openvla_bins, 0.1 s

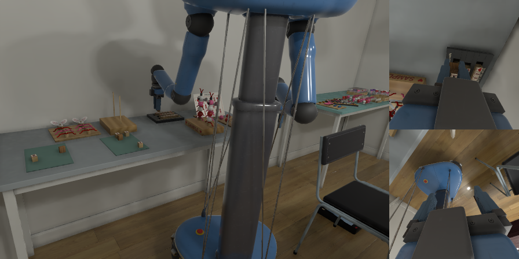R 412 -24 1379, -6 94 34, 100 3 10, 94. L -233 -137 1570, -6 94 34, -49 -33 81, 23. Base. Camera 512, 6 -94 -34

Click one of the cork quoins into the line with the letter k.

128 128 128 128 128 128 255 129 133 134 127 126 127 38 128 128 128
